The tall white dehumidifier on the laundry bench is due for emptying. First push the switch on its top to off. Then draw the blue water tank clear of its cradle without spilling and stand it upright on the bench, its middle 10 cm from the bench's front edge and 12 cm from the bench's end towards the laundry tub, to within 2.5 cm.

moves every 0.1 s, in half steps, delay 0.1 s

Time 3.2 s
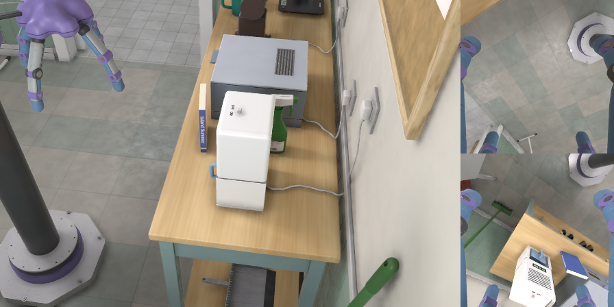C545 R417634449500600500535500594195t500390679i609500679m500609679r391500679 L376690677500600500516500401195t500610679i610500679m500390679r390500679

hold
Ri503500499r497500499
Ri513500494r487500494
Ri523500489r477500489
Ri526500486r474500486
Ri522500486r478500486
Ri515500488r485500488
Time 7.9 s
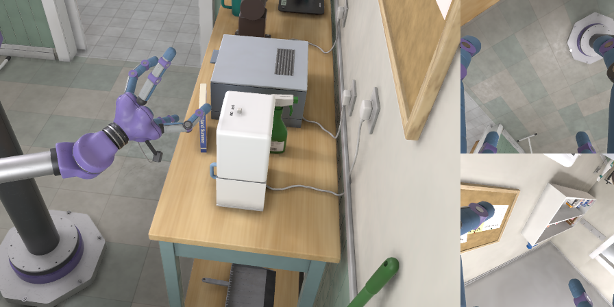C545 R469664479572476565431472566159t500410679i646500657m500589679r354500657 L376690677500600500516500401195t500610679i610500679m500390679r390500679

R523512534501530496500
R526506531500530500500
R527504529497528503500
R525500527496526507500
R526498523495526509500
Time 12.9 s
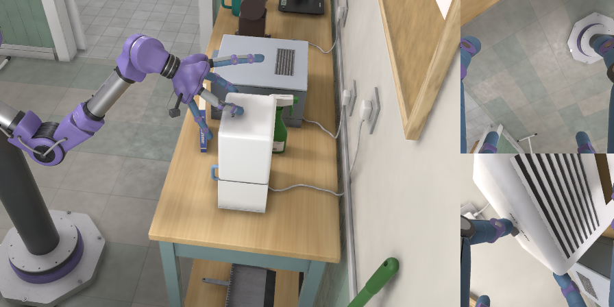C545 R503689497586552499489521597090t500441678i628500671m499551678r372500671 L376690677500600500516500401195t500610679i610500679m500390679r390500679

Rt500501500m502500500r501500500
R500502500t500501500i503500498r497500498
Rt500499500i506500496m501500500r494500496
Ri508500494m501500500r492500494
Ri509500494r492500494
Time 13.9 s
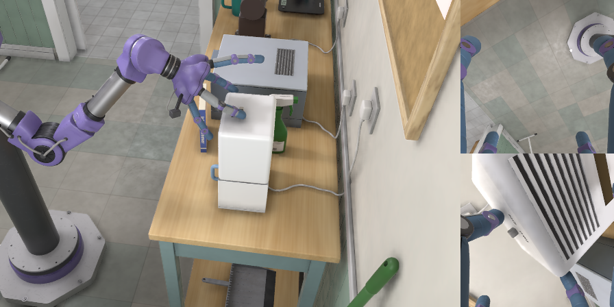C545 R503689497585552499489521597137t500417683i626500672m500574683r374500672 L376690677500600500516500401195t500610679i610500679m500390679r390500679

Rm500524496r512500505
Rt500494498m500513497
Rt500496499
Rt500496499
Rt500498499
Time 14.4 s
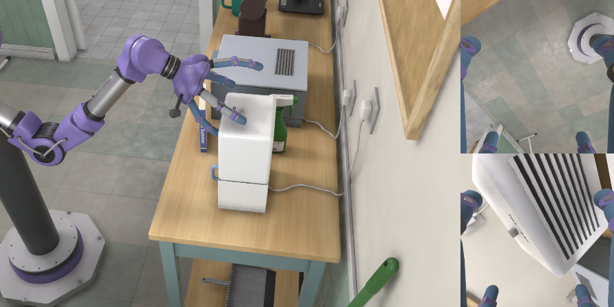C545 R503689497585552499489521597195t500390679i610500679m500609679r390500679 L376690677500600500516500401195t500610679i610500679m500390679r390500679

R494498500t500513500i487500500m500488500r513500500
R483496501t500513500m500488500
R463492499t500511500i488500500m500489500r512500500
R442490497498500499500t500506500i489500500m500490500r511500500
R428496490494496500500t500505500i488500500m500489500r512500500
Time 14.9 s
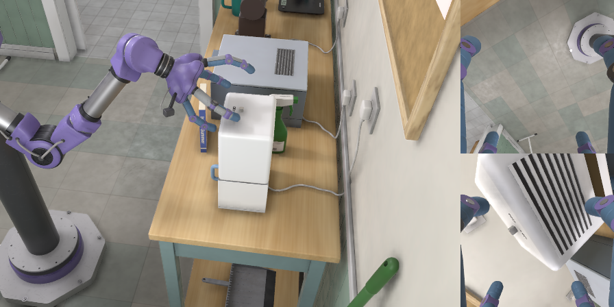C545 R497688496586552499489521597173t500403679i596500679m500596679r404500679 L376690677500600500516500401195t500610679i610500679m500390679r390500679

R421510479487494500500t500505500i488500500m500489500r512500500
R420528469482492498500t500506500i488500500m500489500r511500500
R420548467478490497500t500508500i488500500m500489500r512500500
R433568473476488497500t500508500i489500500m500489500r511500500
R452586481475488499500t500509500i495500500m500496500r505500500
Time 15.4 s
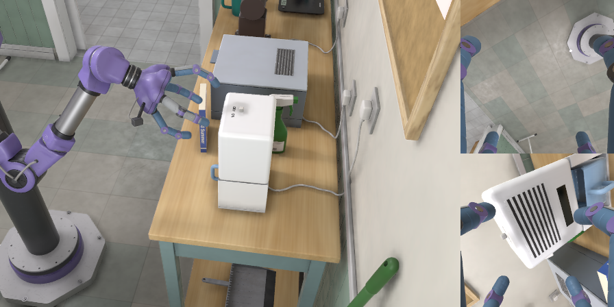C545 R476696490587549496483537591143t500415679i576500679m500578679r424500679 L376690677500600500516500401195t500610679i610500679m500390679r390500679

R470598489477490499500t500509500i497500500m500496500r504500500
R485606495480490498500t500509500m500497500
R492608500482490497500t500499500i495500500m500495500r505500500
R494610500482490498500t500508499i482500498m500482498r518500498
R492606500482492498500t500502500i498500500m500498500r503500500
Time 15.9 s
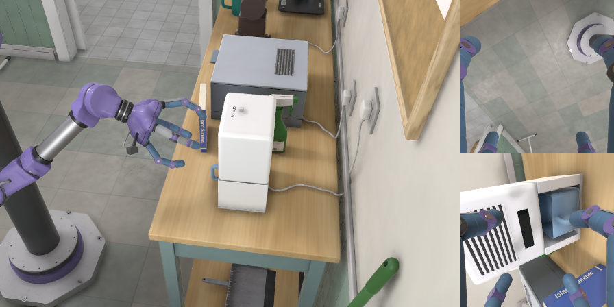C545 R471720488588546495477553582130t500423679i571500679m500572679r429500679 L376690677500600500516500401195t500610679i610500679m500390679r390500679

R494598500482492497500t500513499i489500499m500487499r511500499
R494578500486494498500t500500501i509500501m500508500r490500501
R496554499490496499500t500499500m500507500
R498530499
hold
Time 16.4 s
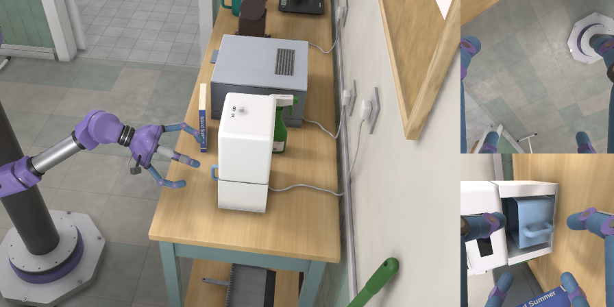C545 R470741488590544494474563573123t500428679i571500679m500571679r429500679 L376690677500600500516500401195t500610679i610500679m500390679r390500679

Ri502500500
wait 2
R502502501t500505500i495500500m500495500r505500500
R504502499
R506504500t500505500m500495500
R506504500t500505500i495500500m500495500r505500500
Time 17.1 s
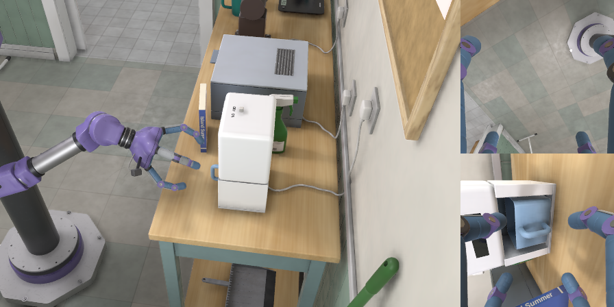C545 R470742488589544494474563573118t500431679i569500679m500569679r431500679 L376690677500600500516500401195t500610679i610500679m500390679r390500679

R506504500t500505500i495500500m500495500r505500500
R509506499t500505500i495500500m500495500r505500500
R509506499t500505500i495500500m500495500r505500500
R508506500t500505500i495500500m500495500r505500500
R508506500t500505500i495500500m500495500r505500500
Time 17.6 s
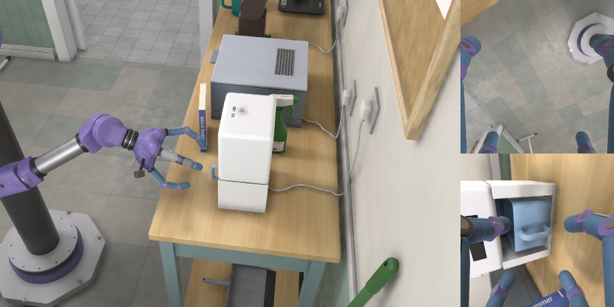C545 R473743488589544494474563573103t500439679i562500679m500562679r438500679 L376690677500600500516500401195t500610679i610500679m500390679r390500679

R509508499t500505500i495500500m500495500r505500500
R509508499t500505500i494500500m500495500r506500500
R508506500t500505500i494500500m500495500r506500500
R510506501t500505500i494500500m500495500r506500500
R511506499t500505500i494500500m500495500r506500500
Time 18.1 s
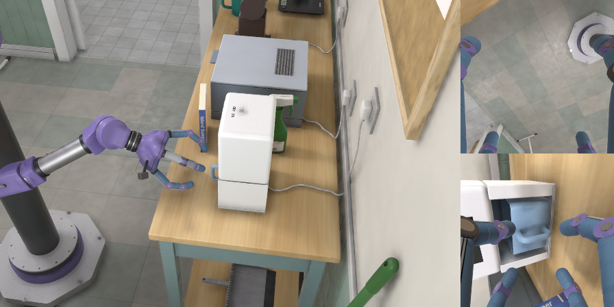C545 R475745488589544494474563573088t500447679i554500679m500555679r446500679 L376690677500600500516500401195t500610679i610500679m500390679r390500679

R509506499t500505500i494500500m500495500r506500500
R509506499t500505500i494500500m500495500r506500500
R508506500t500505500i494500500m500495500r506500500
R508508500498502499500t500505500i494500500m500495500r506500500
R509508499t500505500i494500500m500495500r506500500
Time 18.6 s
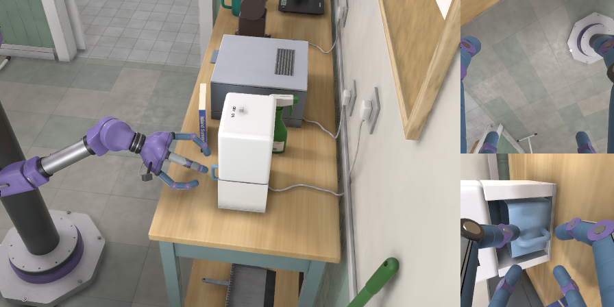C545 R477746488590544494474563573073t500455679i545500679m500548679r454500679 L376690677500600500516500401195t500610679i610500679m500390679r390500679

R511506499t500505500i494500500m500495500r506500500
R511504499t500505500i494500500m500495500r506500500
R510506501t500505500i494500500m500495500r506500500
R511506499t500505500i494500500m500495500r506500500
R511504499t500505500i494500500m500495500r506500500
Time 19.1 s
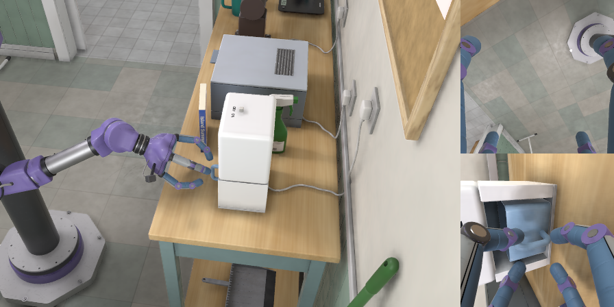C545 R480748488590544493474564573058t500463679i537500679m500541679r463500679 L376690677500600500516500401195t500610679i610500679m500390679r390500679

R509504499t500505500i494500500m500495500r506500500
R511506499t500505500i494500500m500495500r506500500
R511504499t500505500i494500500m500495500r506500500
R513502500t500505500i494500500m500495500r506500500
R513502500t500505500i494500499m500495500r506500499
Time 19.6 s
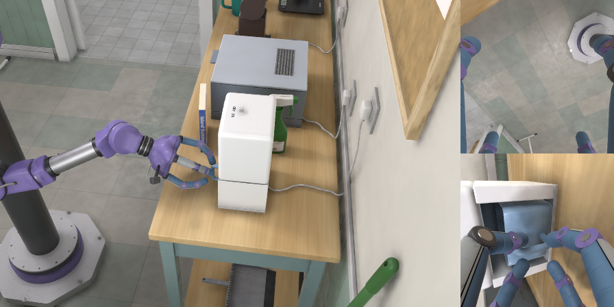C545 R483749487590544493474564573043t500470679i528500679m500533679r471500679 L376690677500600500516500401195t500610679i610500679m500390679r390500679

R513502500t500505500i494500499m500495500r506500499
R509502499t500505500i494500500m500495500r506500500
R507500498t500505500i495500500m500495500r505500500
R504500499t500505500i495500500m500494500r505500500
Rt500505500i494500500m500494500r506500500
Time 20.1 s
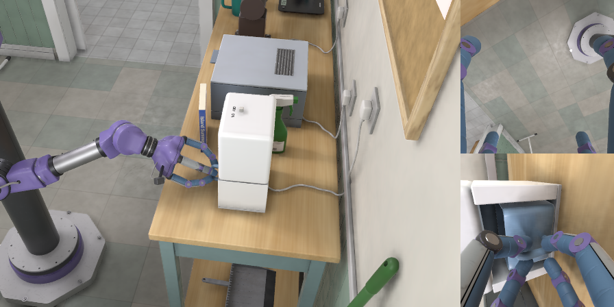C545 R485750487590544493474564573030t500477679i521500679m500527679r479500679 L376690677500600500516500401195t500610679i610500679m500390679r390500679

Rt500505500i494500500m500494500r506500500
Rt500500499i500500499m500494499r501500499
Rm500494500
Rt500499499m500494500
R500496500t500506498i491500497m500494497r510499496
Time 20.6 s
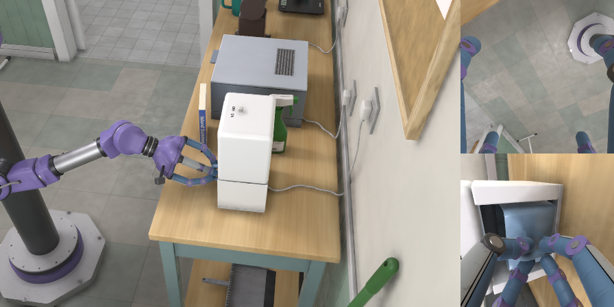C545 R486750487590544493474564573019t500480679i518500679m500519679r481501680 L376690677500600500516500401195t500610679i610500679m500390679r390500679

R500492500t500516492i477500488m500482488r523499488
R501490498t500524486i466500478m500471478r533499478
R501490498m502473480r532497478
R502492501501500498500t500518489i479505486m505481487r527495482
Rt500519488i477506485m505478486r530494480
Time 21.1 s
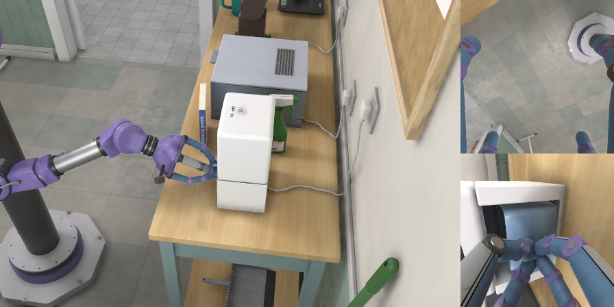C545 R486748487589544493474564573010t500484678i511496676m497513676r485503678 L376690677500600500516500401195t500610679i610500679m500390679r390500679

Rt500522486i474506482m505476483r533494477
Rt500523485i472507480m505474482r534493475
hold
R496498501m506474482r534492475
R489498501499500496500i473508481r534491475
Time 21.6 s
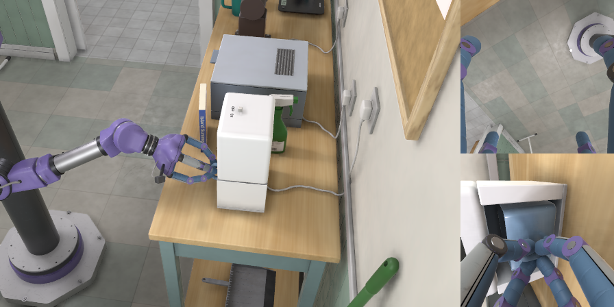C545 R486748487589544493474563573009t500484678i511496676m497513676r485503678 L376690677500600500516500401195t500610679i610500679m500390679r390500679

R476496503499500491500
R463494505499500489500t499521487i476509484m507477485r532490478
R448496507499500489500t499519488i479509486m507480487r529489480
R436496510t499518489i481510488m507482489r527489482
R428498509t499520487i477510485m507479486r530488479
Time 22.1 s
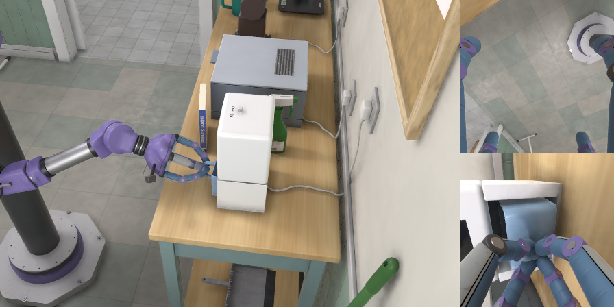C545 R478747488592539493478565573010t500484678i512496676m497514676r485503679 L376690677500600500516500401195t500610679i610500679m500390679r390500679

R426498510t499522485i474510483m508476484r534488476
R430500510t499524484i473510481m508474482r535488474
R439498508t499524484
R451498502t499524484r535487474
R463500493t499523484i473511481
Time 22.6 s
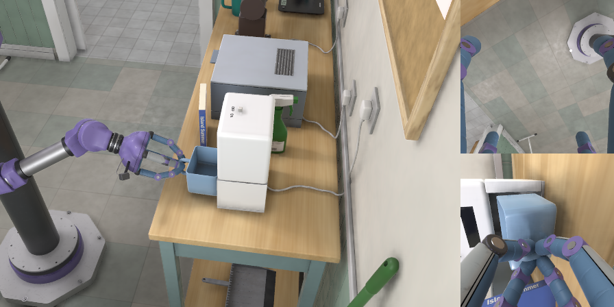C545 R459747490592538493479565573010t500484678i512497676m497514676r485503679 L376690677500600500516500401195t500610679i610500679m500390679r390500679

R476500478t499524484m509475483r535486474
R487500462t499524483r535486473
R491500449500500500500t499524483i473512481r535485473
R492502439t499524483
R493500435500500500500t498524484m510475483r535484473
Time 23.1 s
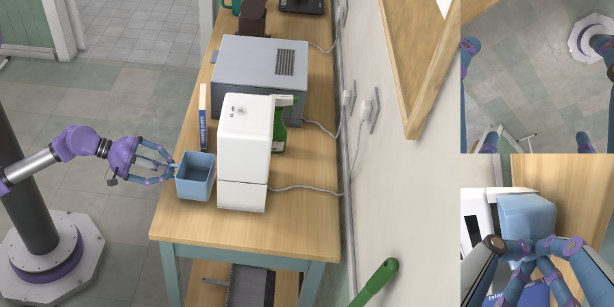C545 R454747482592539493478565573010t500484678i512497676m497514676r485503679 L376690677500600500516500401195t500610679i610500679m500390679r390500679

R494502437499500502500t498524484
R495502450t498524484i473513482r535483473
R496506465t498523484
R498510480t498524483i474514481m511475483r535483472
R499514491t498524483r536482472
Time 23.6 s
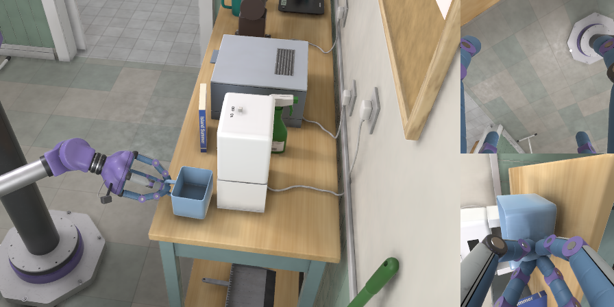C545 R453748469591540493477565573010t500484678i512497677m497514676r485503679 L376690677500600500516500401195t500610679i610500679m500390679r390500679

R499516497t498524483
R498514499t498524483i474515481
R500510500t498524483m512476483
Rt498524483
Rt498524483
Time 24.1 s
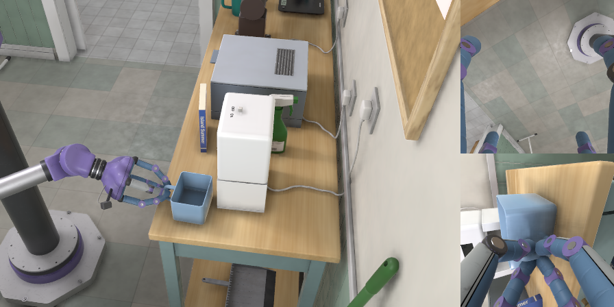C545 R452752468591540493477565573010t500484678i512497676m497514676r485502679 L376690677500600500516500401195t500610679i610500679m500390679r390500679

Rt498524483m513476483
Rt498524483i474516482
R500502500500500500500t498520487i478511485m508479486r531486477
R500500500t499508496i492504496m504492496r512496494
Rt500499500i501500500m500501500r499500500
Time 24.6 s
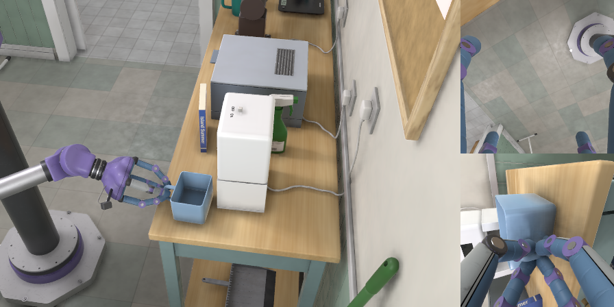C545 R452752468591540493477565573010t500484678i512497676m497514676r484503679 L376690677500600500516500401195t500610679i610500679m500390679r390500679

R500498500t500497500i503500500m500503500r497500500
Rt500496499i505501500m500505500r496499499
Rt500484500i520503501m503518501r483498499
R498500499t500479499i531504501m504529501r473497498
R489500501t500481501i523502502m503521502r478498500
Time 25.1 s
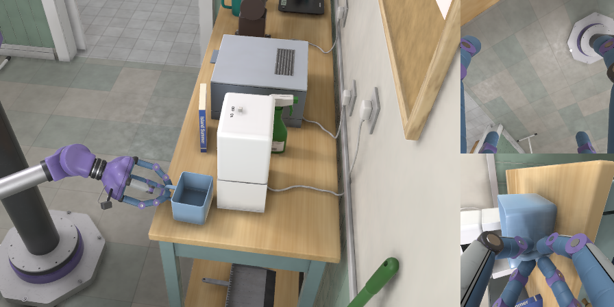C545 R452752468591540493477565573032t500473678i523498677m498524676r474502678 L376690677500600500516500401195t500610679i610500679m500390679r390500679

R480498502t500491501r489499501
R467494504i503500501r499499501
R456488505m500500501
R457474516
R465460525
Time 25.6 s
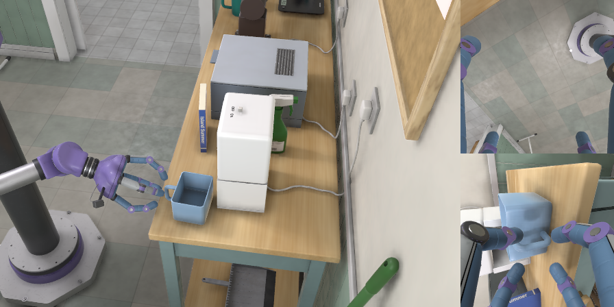C545 R445750469592540493478565573062t500459679i541500678m500541679r459500679 L376690677500600500516500401195t500610679i610500679m500390679r390500679

R470450530
R472446531
R478458524
R486470517
R495486509
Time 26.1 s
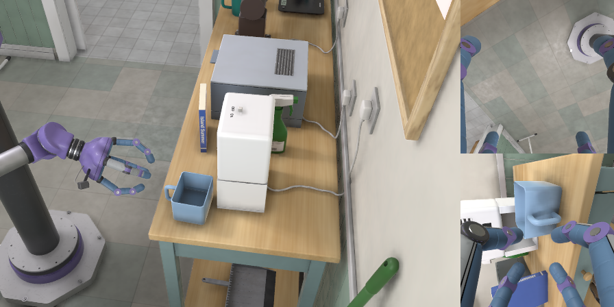C545 R438739476592540493477565573062t500459679i541500678m500541679r459500679 L376690677500600500516500401195t500610679i610500679m500390679r390500679

hold
R500500500
hold
hold
hold
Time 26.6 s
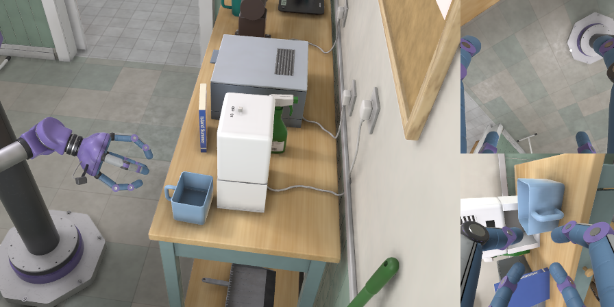C545 R437737477591540493477565573062t500459679i541500678m500541679r459500679 L376690677500600500516500401195t500610679i610500679m500390679r390500679

hold
hold
hold
hold
hold
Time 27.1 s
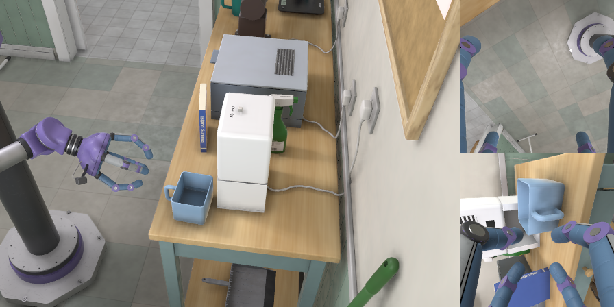C545 R437737477591540493477565573062t500459679i541500678m500541679r459500679 L376690677500600500516500401195t500610679i610500679m500390679r390500679

hold
hold
hold
hold
hold
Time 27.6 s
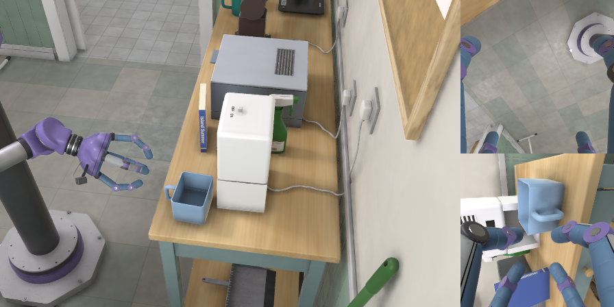C545 R437737477591540493477565573062t500459679i541500678m500541679r459500679 L376690677500600500516500401195t500610679i610500679m500390679r390500679

done
